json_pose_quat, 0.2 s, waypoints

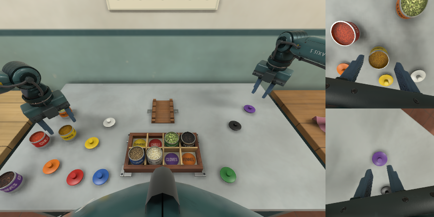R 586 -406 104, 0 0 -100, -70 -71 0, 32. L 441 366 76, 0 0 -100, 70 -71 0, 68. Base. Head 0 46. Camera 110 0 501, 70 0 -72, 0 -100 0
{"right": {"position": [0.586, -0.406, 0.104], "rotation": [0.001, -0.925, 0.381, 0.000], "gripper": 0.032}, "left": {"position": [0.441, 0.366, 0.076], "rotation": [0.002, 0.925, 0.381, 0.000], "gripper": 0.068}, "base": [0.000, 0.000, 0.000], "head": [-0.001, 0.801]}

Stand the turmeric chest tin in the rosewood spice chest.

{"left": {"position": [0.438, 0.364, 0.057], "rotation": [0.001, 0.925, 0.381, -0.002]}}
